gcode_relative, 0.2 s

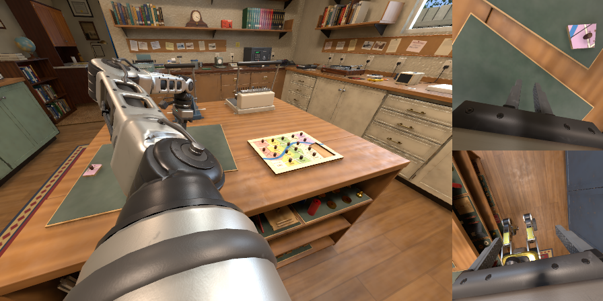R 306 -153 331, 0 0 -100, 0 -100 0, 110. L 58 715 77, -21 -7 -98, -29 96 0, 24. Base. Head 72 35. Camera 67 84 404, 25 78 -57, 95 -31 0

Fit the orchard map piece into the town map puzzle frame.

T2 G91 G1 X-43.8 Y19.3 Z-0.3 A-0.2 B0.6 C-12.2 S24.2
